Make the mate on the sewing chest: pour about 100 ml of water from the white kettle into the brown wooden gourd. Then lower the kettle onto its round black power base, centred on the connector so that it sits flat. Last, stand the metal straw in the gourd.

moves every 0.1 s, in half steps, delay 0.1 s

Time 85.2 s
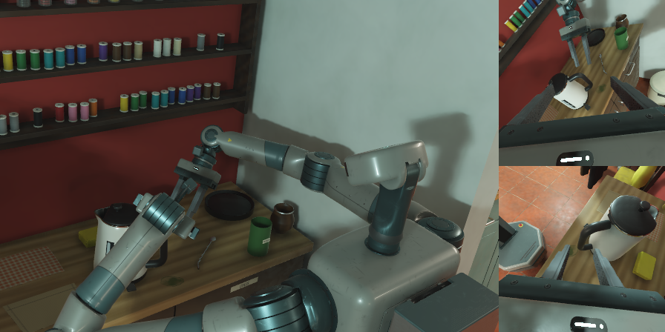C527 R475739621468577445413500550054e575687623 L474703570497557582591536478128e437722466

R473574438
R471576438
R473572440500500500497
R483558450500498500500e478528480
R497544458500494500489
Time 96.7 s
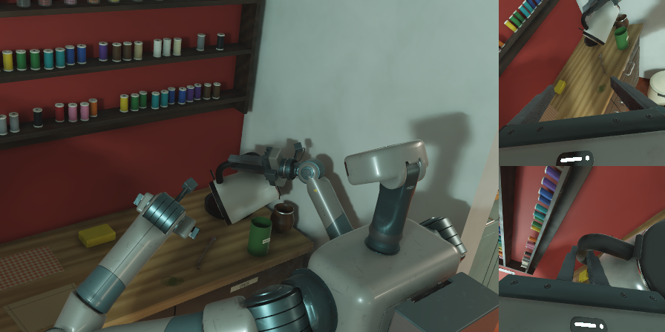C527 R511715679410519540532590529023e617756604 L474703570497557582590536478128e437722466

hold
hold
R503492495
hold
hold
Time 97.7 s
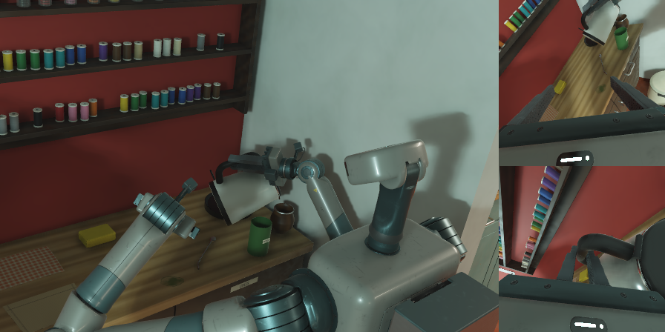C527 R511715679410519540532590528023e617756604 L474703570497557582590536478128e437722466

hold
R516480497501500508500
R526470497502500514500
R526470499502502514500
R518476499
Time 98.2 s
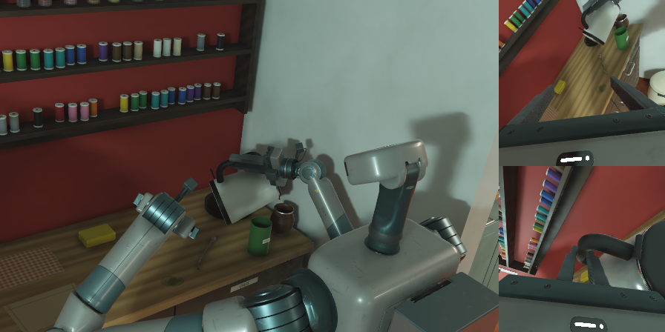C527 R513713679410515540528592528023e619757603 L474703570497557582591536478128e437722466

hold
R503490495
hold
hold
hold
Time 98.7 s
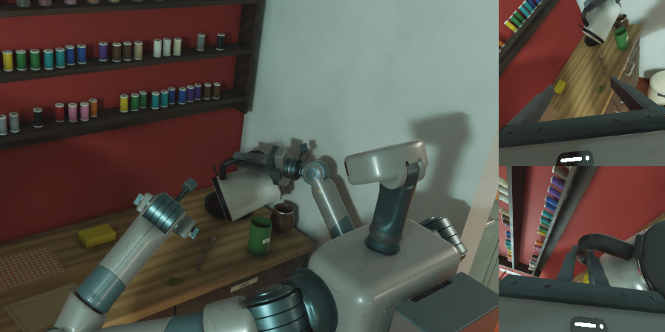C527 R515712679410513541526592528023e619758603 L474703570497557582591536478128e437722466

hold
R501490496
hold
hold
R501490496
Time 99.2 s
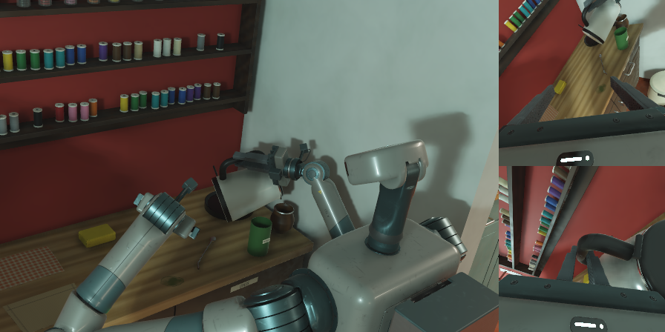C527 R515711679410513541526592528023e619758603 L474703570497557582590536478128e437722466

hold
hold
hold
hold
hold
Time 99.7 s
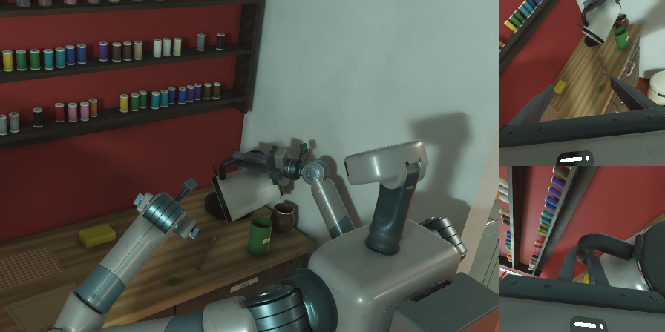C527 R514711679410513541526592528023e619758603 L474703570497557582590536478128e437722466

R505488495501498504500
R508484497501498506500
R508484497501500506500
hold
hold
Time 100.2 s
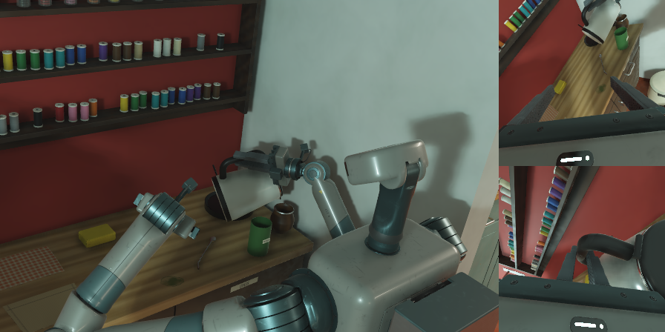C527 R515711679409512540524593528023e619758603 L474703570497557582590536478128e437722466

hold
hold
R504492497
R504490497
R506488497501500504500
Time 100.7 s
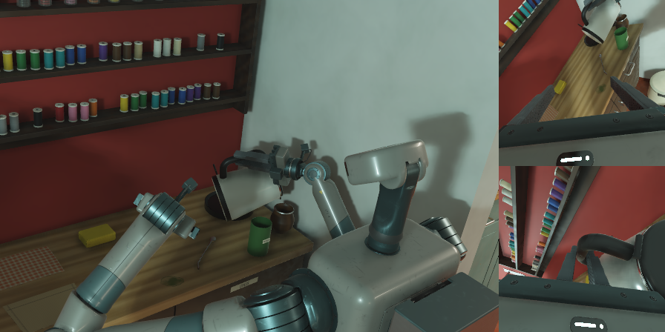C527 R515710679409511540524593528023e619758603 L474703570497557582591536478128e437722466

R508486499
hold
R506488497
hold
hold
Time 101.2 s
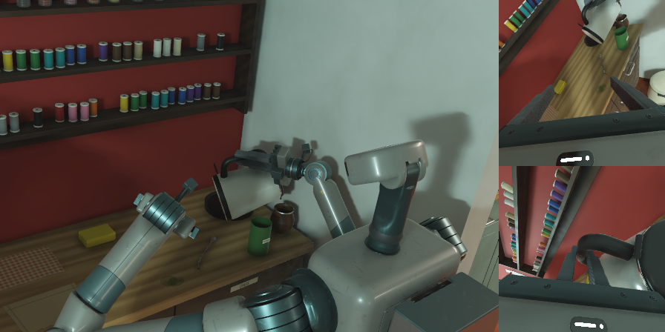C527 R516710679409510540523593528023e619758603 L474703570497557582590536478128e437722466

hold
R506488497501500504500
R508486497501500506500
R508486497501500506500
hold
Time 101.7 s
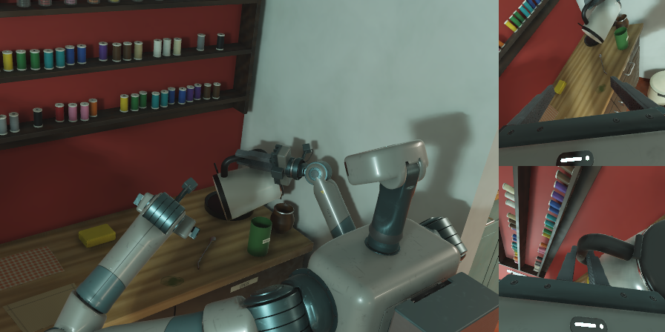C527 R516709679409509540521594527023e620758602 L474703570497557582591536478128e437722466

hold
hold
hold
R504488497501500504500
R506486497501500506500
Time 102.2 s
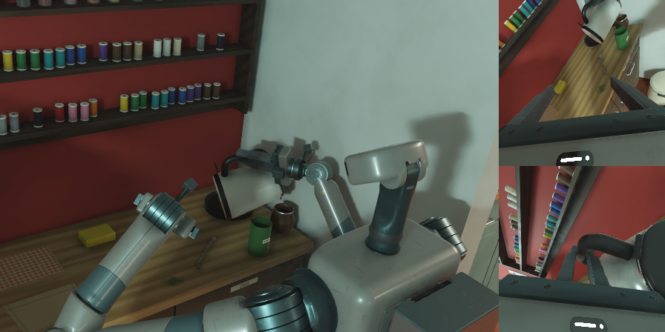C527 R517709679409508540521594527023e620758602 L474703570497557582591536478128e437722466

R508486499
R506488497
hold
hold
hold
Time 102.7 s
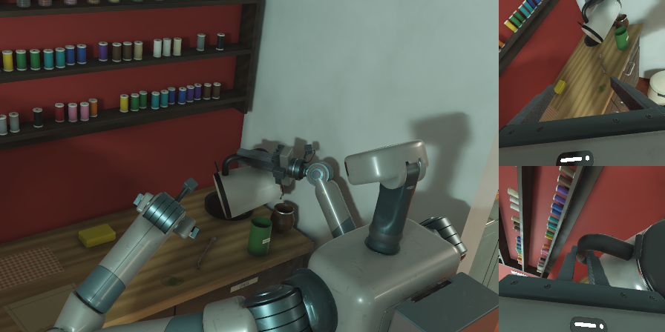C527 R517708679409507540519594527023e620759602 L474703570497557582590536478128e437722466

hold
hold
hold
hold
R506488497501500504500
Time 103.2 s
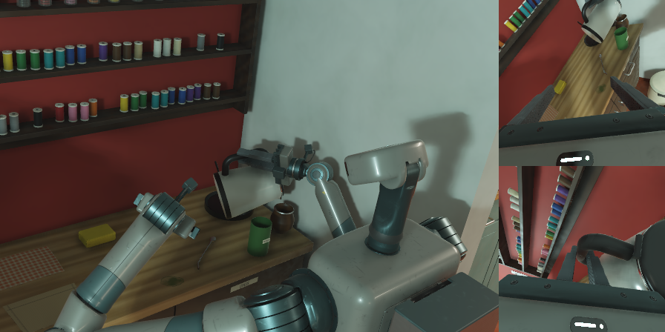C527 R517708679409507540519594527023e620759602 L474703570497557582590536478128e437722466

R508486497501500506500
R508486497
R506488497501500504500
hold
hold
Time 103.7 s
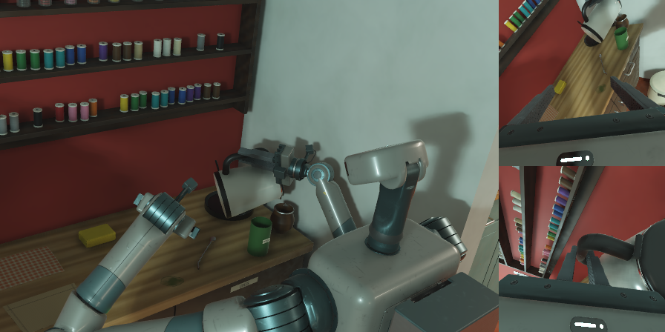C527 R518708679409505540517595527023e620759602 L474703570497557582590536478128e437722466

hold
R506488497501500504500
R508486499501500506500
R508486497
R506488497
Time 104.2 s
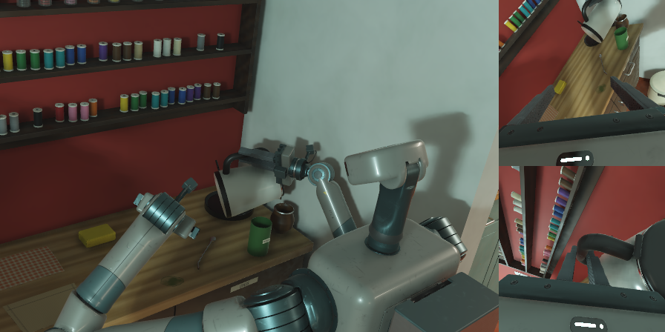C527 R519707680409504540516595526023e621759601 L474703570497557582591536478128e437722466

hold
hold
hold
hold
hold
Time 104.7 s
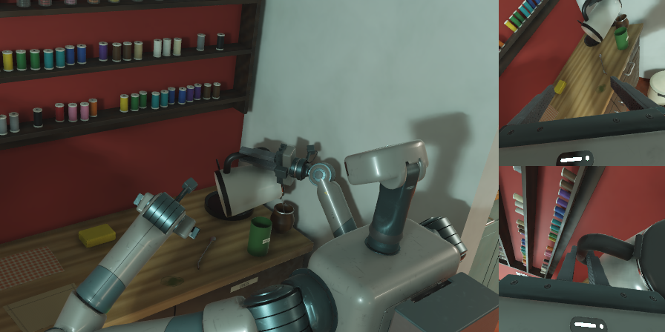C527 R519707680409504540516595526023e621759602 L474703570497557582590536478128e437722466

hold
hold
hold
R508484497499500506500
R514480498500500510500
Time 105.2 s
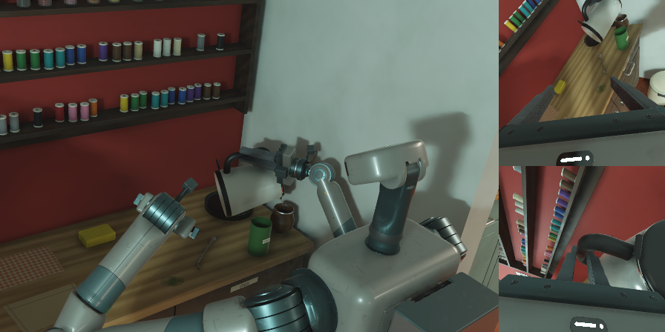C527 R519707680409504540516595526023e621759602 L474703570497557582590536478128e437722466

R514480498
R510486498
hold
hold
hold
